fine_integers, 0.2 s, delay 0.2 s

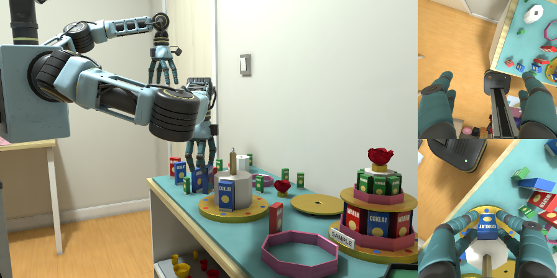R 432 -254 133, 0 0 -100, 87 49 0, 28, tips 19 -22 131, 19 22 131, -19 25 131, -19 -25 131. L 569 164 370, 0 0 -100, 0 -100 0, 112, tips 19 66 131, 19 -66 131, -19 -66 131, -19 66 131. Base. Camera -187 -1073 398, 61 77 -18, 78 -62 -2
43169,-25434,13328,15800,27145,55,2823,1859,-2229,13103,1857,2215,13072,-1857,2461,13129,-1857,-2454,13130,56904,16386,37046,-31408,-28,41,11170,1856,6610,13105,1857,-6608,13104,-1857,-6608,13104,-1857,6613,13102,0,0,0

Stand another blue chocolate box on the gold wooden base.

43364,-26435,11772,15173,26882,-446,2846,1859,-2247,13108,1857,2222,13052,-1857,1102,12783,-1857,-1154,12830,56905,16371,37052,-31414,-28,24,11170,1856,6610,13105,1857,-6608,13104,-1857,-6608,13104,-1857,6613,13102,-12,4,-3
